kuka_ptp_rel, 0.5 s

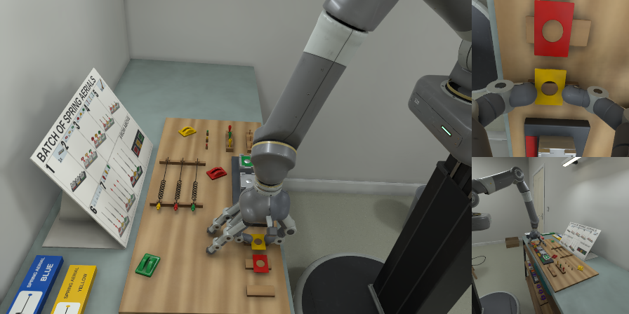R joints -21 56 -8 109 20 19 -10, 529 114 23, 0 0 -100, 100 -5 0, 26, tips 0 -27 157, 30 112 167, 0 23 160, -30 112 167. Torso joints 916. Base. Camera 686 673 708, -12 -79 -60, -99 9 8

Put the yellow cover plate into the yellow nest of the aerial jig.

PTP_REL {A1 -0.47, A2 -3.39, A3 -1.00, A4 1.78, A5 -1.11, A6 1.99, A7 -0.25}
GRIP(11.4)
SET_index({index_x 0.0, index_y -8.9, index_z 5.1})
SET_ring({ring_x 0.0, ring_y -10.6, ring_z 6.3})
